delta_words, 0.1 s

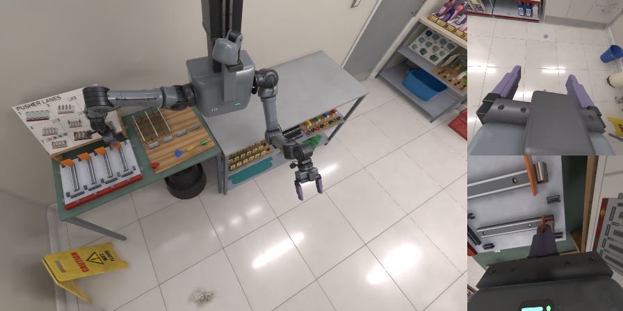R -708 1138 724, 0 100 0, -47 0 88, 3. L 403 930 332, 26 62 -74, -94 0 -34, 94. Base. Camera 2075, 4 87 50, 100 -4 0

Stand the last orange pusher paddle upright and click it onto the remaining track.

R right 2 down 1 tipaway 0 close 3 L right 2 up 1 away 1 tipaway 0 B500500500
